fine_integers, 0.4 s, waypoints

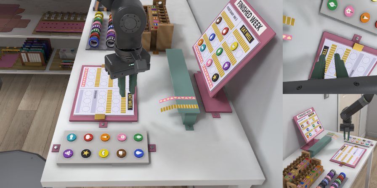R 565 -80 89, 0 0 -100, -96 -28 0, 19. Camera 482 -629 564, 17 73 -66, 98 -18 5
56503,-8041,8917,-25105,18866,76,1901

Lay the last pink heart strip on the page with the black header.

62350,-9221,11055,-28818,12601,-13,1901
